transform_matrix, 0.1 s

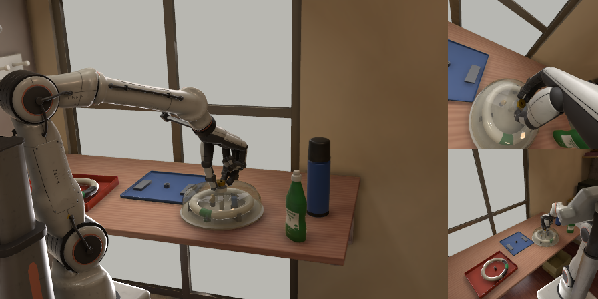R 505 -152 868, -2 1 -100, 96 -28 -2, 32, tips 22 40 176, 34 93 178, 9 93 177, -14 57 93, -30 55 84. Base. Camera -749 -806 1433, 85 43 -31, 44 -90 -3
matrix: 0.276 0.961 -0.016 0.505 0.961 -0.276 0.006 -0.152 0.001 -0.017 -1.000 0.868; gripper: 0.032; thumb: 0.022 0.040 0.176; index: 0.034 0.093 0.178; middle: 0.009 0.093 0.177; ring: -0.014 0.057 0.093; little: -0.030 0.055 0.084
base: 0.000 0.000 0.000

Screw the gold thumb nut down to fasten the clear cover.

matrix: 0.082 0.997 -0.013 0.506 0.997 -0.082 0.009 -0.152 0.008 -0.013 -1.000 0.869; ring: -0.014 0.058 0.094; little: -0.030 0.056 0.084
